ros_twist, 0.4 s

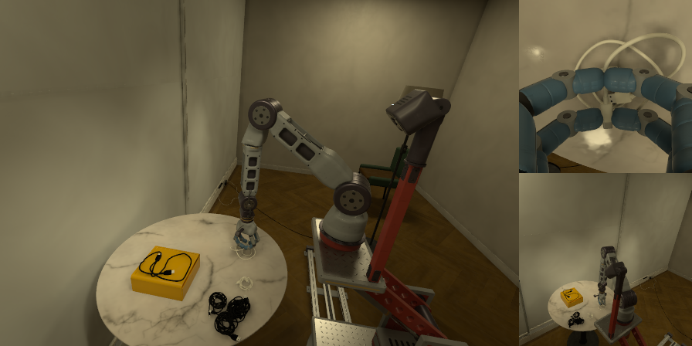R 608 -97 56, -4 -2 -100, 95 -31 -4, 0, tips 19 -7 131, 18 6 131, -18 12 130, -18 -10 130. Base. Camera 499 826 835, 8 -92 -39, -99 -13 9

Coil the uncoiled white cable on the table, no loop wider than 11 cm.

twist: {linear: {x: -0.041, y: -0.054, z: -0.010}, angular: {x: 0.06, y: 0.06, z: 0.58}}
gripper: {position: 0.000}
thumb: {thumb_x: 0.000, thumb_y: 0.000, thumb_z: 0.000}
index: {index_x: 0.000, index_y: 0.000, index_z: 0.000}
middle: {middle_x: 0.000, middle_y: 0.000, middle_z: 0.000}
ring: {ring_x: 0.000, ring_y: 0.000, ring_z: 0.000}
cmd_vel: {linear: {x: 0.000, y: 0.000}, angular: {z: 0.000}}
